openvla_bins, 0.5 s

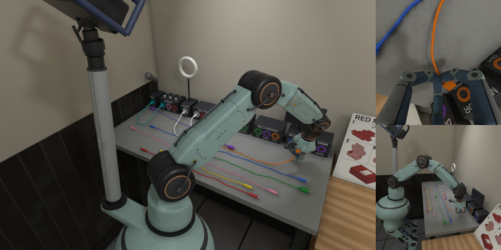R 504 146 1113, 4 66 75, 25 -73 64, 0, tips 0 -1 131, 10 8 132, -8 3 131. Base. Camera 786, -4 -84 -54

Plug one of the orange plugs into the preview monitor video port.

130 130 130 128 128 128 0 128 128 128 128 128 128 128 128 128 128 128 128
